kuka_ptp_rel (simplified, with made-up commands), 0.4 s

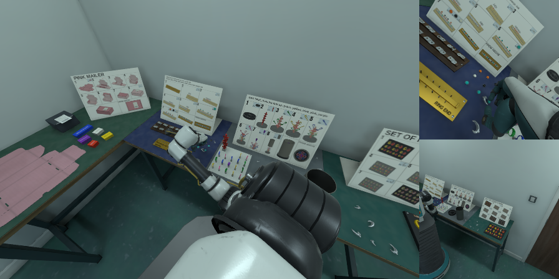R joints 9 12 106 -22 -98 62, 421 -384 70, 1 0 -100, 37 -93 0, 4, tips 17 33 106, 18 61 108, 6 43 74, -10 40 66, -21 39 60. Torso joints 411. Base. Head -48 47. Camera 47 -64 664, 45 -51 -74, -75 -66 0

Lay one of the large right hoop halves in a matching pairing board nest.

PTP_REL {A1 0.13, A2 -4.94, A3 -4.72, A4 -8.18, A5 -4.28, A6 13.01}
